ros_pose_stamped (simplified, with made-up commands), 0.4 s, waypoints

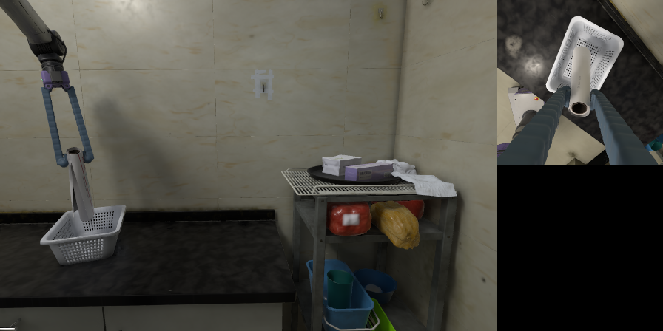R 648 -478 355, -23 -6 -97, -14 -99 9, 47. Camera -461 -223 489, 69 -71 -17, -72 -69 -1
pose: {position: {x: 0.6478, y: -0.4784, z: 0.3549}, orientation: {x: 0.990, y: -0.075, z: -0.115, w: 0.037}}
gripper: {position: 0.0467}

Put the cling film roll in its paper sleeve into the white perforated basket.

pose: {position: {x: 0.6495, y: -0.4796, z: 0.3286}, orientation: {x: 0.971, y: 0.070, z: -0.225, w: 0.041}}
gripper: {position: 0.0374}
